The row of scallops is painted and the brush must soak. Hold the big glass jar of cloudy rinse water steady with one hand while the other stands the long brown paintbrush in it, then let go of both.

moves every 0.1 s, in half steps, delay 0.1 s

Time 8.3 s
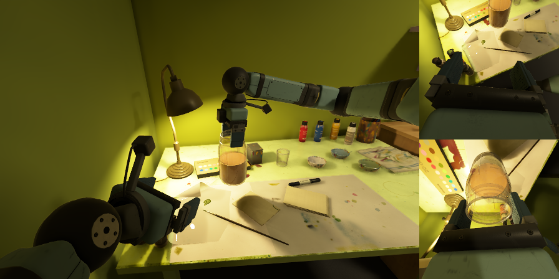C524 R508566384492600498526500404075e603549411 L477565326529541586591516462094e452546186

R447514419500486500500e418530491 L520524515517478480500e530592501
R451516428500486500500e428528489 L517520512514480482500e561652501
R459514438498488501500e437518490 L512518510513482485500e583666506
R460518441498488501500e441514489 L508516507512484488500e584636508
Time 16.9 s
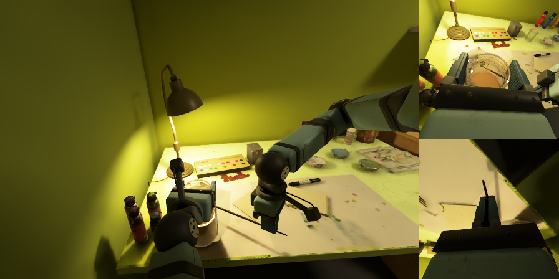C524 R532608343502599490442493419003e610554408 L486581354512521597599500487075e494597213

R467422483474526493500e478490506
R466422485474526493500
R463422487474526493500
R462422490474526493500
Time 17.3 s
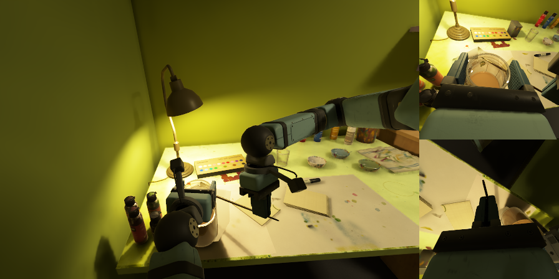C524 R524591339503595470426482435003e606552409 L486581354513521597599500487075e494597213

R461422492475526494500
R460422495475528494500
R459424498474528493500
R460424500474526493500
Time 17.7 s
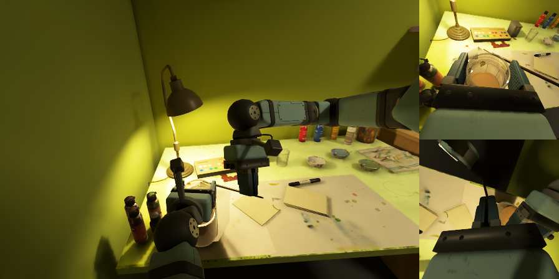C524 R515573338500588452414476456003e601552410 L486581354512521597599500487075e494597213

R459426502475526494500
R458428505475526494500
R457430508472526493500
R457430512472526493500
